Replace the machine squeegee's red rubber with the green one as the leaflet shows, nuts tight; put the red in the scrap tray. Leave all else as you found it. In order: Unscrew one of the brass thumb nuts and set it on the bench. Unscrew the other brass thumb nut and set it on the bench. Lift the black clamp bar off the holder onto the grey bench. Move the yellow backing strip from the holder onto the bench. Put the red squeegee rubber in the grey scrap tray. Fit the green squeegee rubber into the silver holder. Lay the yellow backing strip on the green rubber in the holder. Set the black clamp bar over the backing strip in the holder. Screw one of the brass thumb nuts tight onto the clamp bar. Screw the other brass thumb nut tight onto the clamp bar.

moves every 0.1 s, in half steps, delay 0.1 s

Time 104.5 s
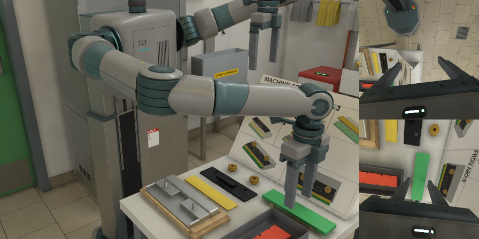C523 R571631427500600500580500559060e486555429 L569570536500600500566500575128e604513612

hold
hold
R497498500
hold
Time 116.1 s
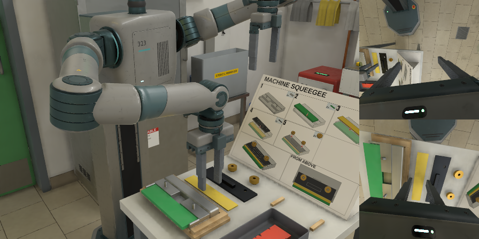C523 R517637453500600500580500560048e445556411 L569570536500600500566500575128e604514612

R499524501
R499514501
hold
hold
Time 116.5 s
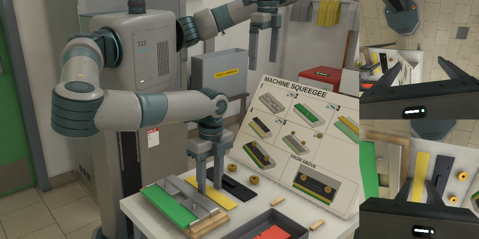C523 R517641453500600500580500560048e445558411 L569570536500600500566500575128e604514612

hold
R499500501500500500460
R499498501500500500460
R499498501500500500460
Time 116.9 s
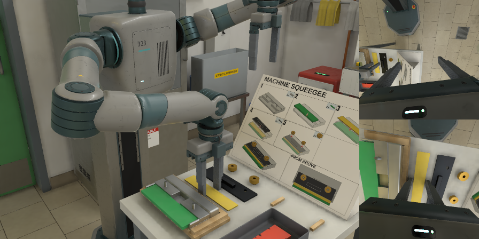C523 R517641453500600500580500560037e445558411 L569570536500600500566500575128e604514612

R499498501500500500490
R499498501500500500490
R499498501500500500490
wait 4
R499482501
R496460498
R486428491
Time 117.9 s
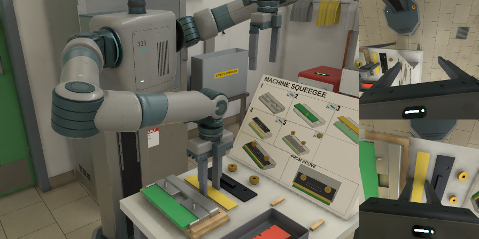C523 R517639453500600500580500560037e445557411 L569570536500600500566500575128e604514612

R470410479
R442416460
R417438441e394464488
R397464428e370478491
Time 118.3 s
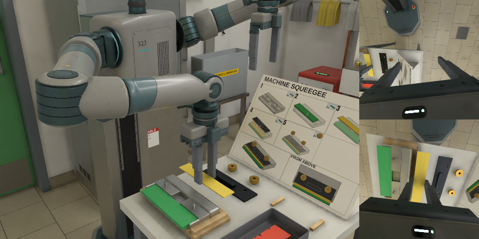C523 R510626447501600500580500560037e434550409 L569570536500600500566500575128e604514612

R391484421e366488498
R397498428
R412506436
R440522457
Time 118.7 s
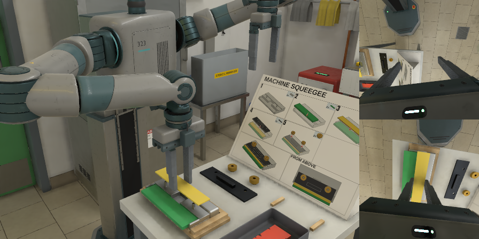C523 R493624435501600500580499560037e412549409 L568570535500600500566500575128e604514612

R464536476
R483538491
R494532497
R499518501
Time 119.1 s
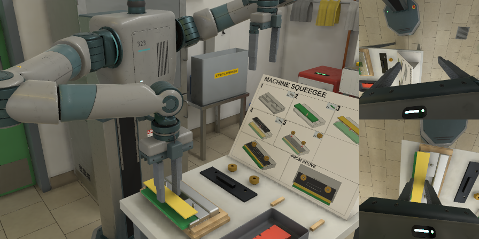C523 R489630432500600500580500560037e407552410 L569570535500600500566500575128e604514612

hold
hold
hold
hold
hold
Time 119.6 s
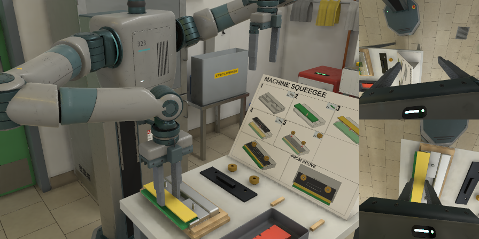C523 R489632432500600500580500560037e407553410 L569570535500600500566500575128e604514612

hold
R499502501
R499508501
R500512503
R503510503
R504506504
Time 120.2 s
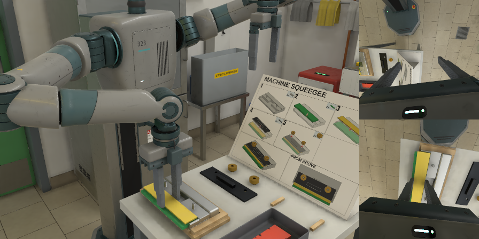C523 R489633432500600500580500560037e408553410 L569570536500600500566500575128e604514612

hold
hold
hold
hold
hold
R500498503
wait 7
R500498503500500500510
R500496503
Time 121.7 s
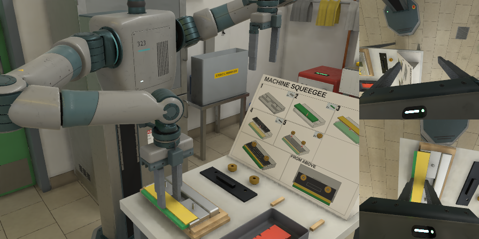C523 R489634432500600500580500560037e408554410 L569570535500600500566500575128e604514612

R500482503
R500466503
R503450506
R511444512501500501483
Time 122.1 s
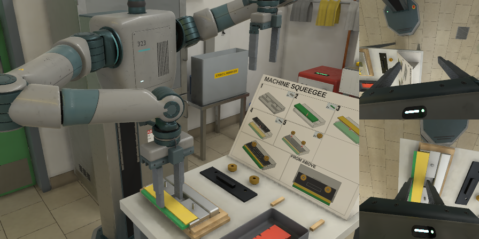C523 R490631432500600500580500560047e408552410 L569570536500600500566500575128e604514612

R533456527
R559474547
R583490565500500500500e609496493
R598496576e630496498
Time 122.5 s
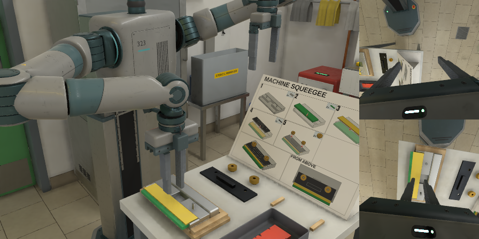C523 R496624436500600500580500560030e418550409 L568570536500600500566500575128e604514612

R606498582e641498504
R608498586e644500513
R608498586e642498520
R605500583
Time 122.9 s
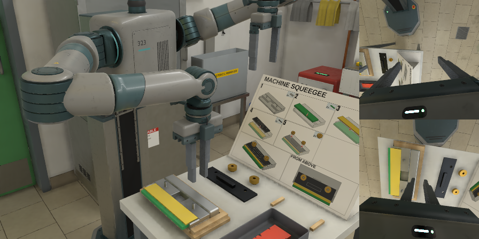C523 R513624449499600500580501560030e442549410 L569570536500600500566500575128e604514612

R593510572
R576526560
R549536539
R524536521
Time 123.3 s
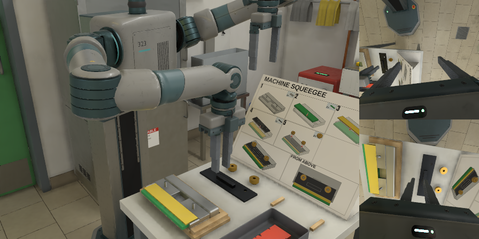C523 R528627461499600500580501560030e459551415 L569570536500600500566500575128e604514612

R507526507
hold
hold
R499498501
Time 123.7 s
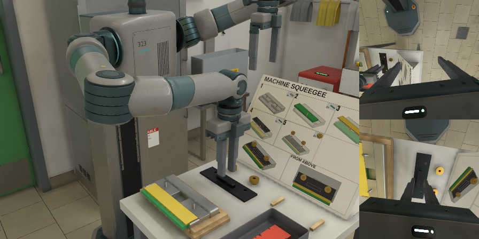C523 R530631462500600500580500560030e461554415 L569570536500600500566500575128e604514612

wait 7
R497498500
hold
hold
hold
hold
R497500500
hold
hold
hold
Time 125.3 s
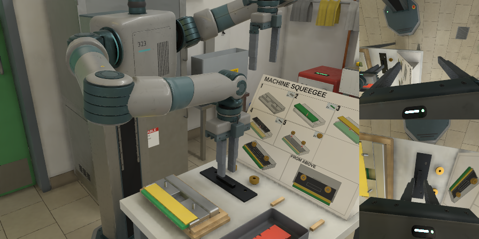C523 R530631462500600500580500560030e460554415 L569570536500600500566500575128e604514612

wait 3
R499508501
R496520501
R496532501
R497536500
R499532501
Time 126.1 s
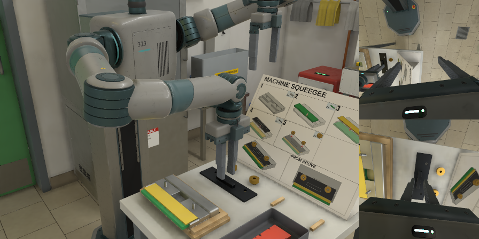C523 R530635462500600500580500560030e460557415 L569570536500600500566500575128e604514612

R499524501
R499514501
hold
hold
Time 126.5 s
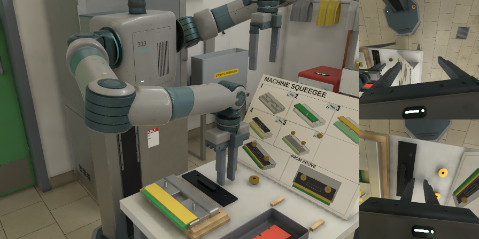C523 R530639462500600500580500560030e461559415 L569570536500600500566500575128e604514612

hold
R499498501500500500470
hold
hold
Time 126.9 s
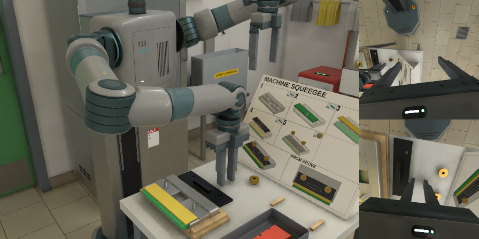C523 R530639462500600500580500560000e461559415 L569570536500600500566500575128e604514612

hold
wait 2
R496482501500500500515
R492466500500500500530
R471454491
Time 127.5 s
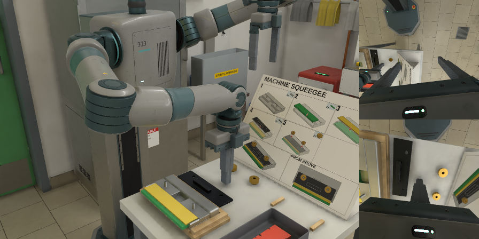C523 R530638462500600500580500560025e460557415 L569570536500600500566500575128e604514612

R447454486500502500500
R423466478e423476475
R412482474501502499500e415484477
R422494476500502500500
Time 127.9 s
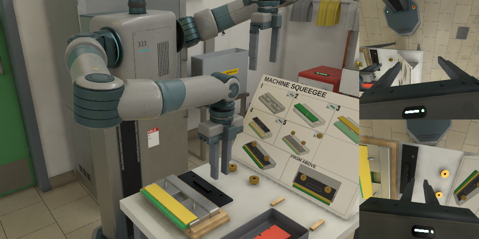C523 R522631460500600500581500559030e450553412 L569570536500600500566500575128e604514612

R441498483500502500500
R465498491
hold
hold
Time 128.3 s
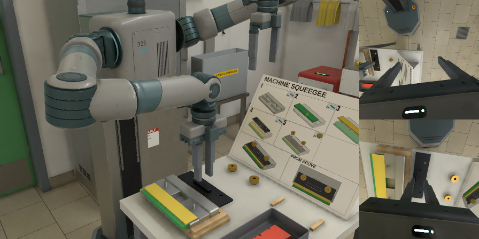C523 R512631457500600500581500559030e442553410 L569570536500600500566500575128e604514612

hold
hold
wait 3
R499510501
R497522500
